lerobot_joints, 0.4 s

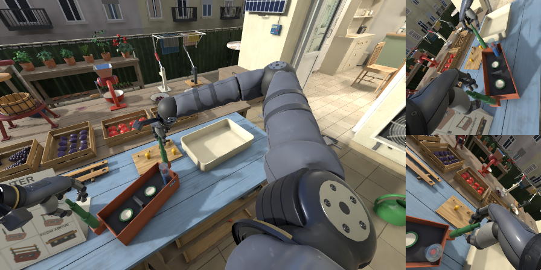R joints 112 57 -123 110 60 -57 72, 570 -287 241, -1 -1 -100, 99 -13 -1, 26, tips 15 26 124, 23 67 125, 6 68 125, -10 40 66, -21 39 60. L joints 107 36 -115 106 93 -35 11, 516 47 243, 0 0 -100, -51 86 0, 26, tips 15 -26 124, 24 -67 125, 6 -68 125, -10 -40 66, -22 -39 60. Torso joints 761. Base. Head -46 40. Camera 109 -61 681, 53 -55 -65, -72 -69 0
{"right_j1.pos": 112.3, "right_j2.pos": 57.3, "right_j3.pos": -122.9, "right_j4.pos": 109.7, "right_j5.pos": 60.3, "right_j6.pos": -56.7, "right_j7.pos": 71.7, "right_grip.pos": 27, "right_thumb_x.pos": 14.8, "right_thumb_y.pos": 26.2, "right_thumb_z.pos": 124.3, "right_index_x.pos": 23.3, "right_index_y.pos": 66.6, "right_index_z.pos": 124.8, "right_middle_x.pos": 5.8, "right_middle_y.pos": 67.6, "right_middle_z.pos": 125.1, "right_ring_x.pos": -10.0, "right_ring_y.pos": 40.1, "right_ring_z.pos": 66.0, "right_little_x.pos": -21.5, "right_little_y.pos": 38.9, "right_little_z.pos": 59.5, "left_j1.pos": 106.6, "left_j2.pos": 36.3, "left_j3.pos": -115.4, "left_j4.pos": 106.5, "left_j5.pos": 92.5, "left_j6.pos": -35.3, "left_j7.pos": 10.6, "left_grip.pos": 27, "left_thumb_x.pos": 14.6, "left_thumb_y.pos": -26.3, "left_thumb_z.pos": 124.1, "left_index_x.pos": 23.7, "left_index_y.pos": -67.5, "left_index_z.pos": 125.2, "left_middle_x.pos": 6.3, "left_middle_y.pos": -67.5, "left_middle_z.pos": 125.3, "left_ring_x.pos": -9.8, "left_ring_y.pos": -40.4, "left_ring_z.pos": 66.0, "left_little_x.pos": -21.7, "left_little_y.pos": -38.8, "left_little_z.pos": 59.7, "t1.pos": 760.8, "forward.pos": 0.0, "left.pos": 0.0, "turn_left.pos": 0.0, "pan.pos": -46.0, "tilt.pos": 40.5}

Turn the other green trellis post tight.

{"right_j1.pos": 112.7, "right_j2.pos": 61.7, "right_j3.pos": -123.8, "right_j4.pos": 103.4, "right_j5.pos": 83.5, "right_j6.pos": -39.9, "right_j7.pos": 23.1, "right_grip.pos": 27, "right_thumb_x.pos": 15.0, "right_thumb_y.pos": 25.7, "right_thumb_z.pos": 124.4, "right_index_x.pos": 23.2, "right_index_y.pos": 66.4, "right_index_z.pos": 124.8, "right_middle_x.pos": 5.8, "right_middle_y.pos": 68.2, "right_middle_z.pos": 125.0, "right_ring_x.pos": -10.0, "right_ring_y.pos": 40.2, "right_ring_z.pos": 66.2, "right_little_x.pos": -21.3, "right_little_y.pos": 38.9, "right_little_z.pos": 59.5, "left_j1.pos": 99.1, "left_j2.pos": 35.9, "left_j3.pos": -105.0, "left_j4.pos": 114.0, "left_j5.pos": 61.3, "left_j6.pos": -55.4, "left_j7.pos": 59.5, "left_grip.pos": 28, "left_thumb_x.pos": 14.7, "left_thumb_y.pos": -27.0, "left_thumb_z.pos": 124.1, "left_index_x.pos": 23.7, "left_index_y.pos": -67.3, "left_index_z.pos": 125.1, "left_middle_x.pos": 6.2, "left_middle_y.pos": -67.7, "left_middle_z.pos": 125.3, "left_ring_x.pos": -9.8, "left_ring_y.pos": -40.4, "left_ring_z.pos": 66.1, "left_little_x.pos": -21.3, "left_little_y.pos": -38.9, "left_little_z.pos": 59.1, "t1.pos": 760.7, "forward.pos": 0.0, "left.pos": 0.0, "turn_left.pos": 0.0, "pan.pos": -46.0, "tilt.pos": 40.5}
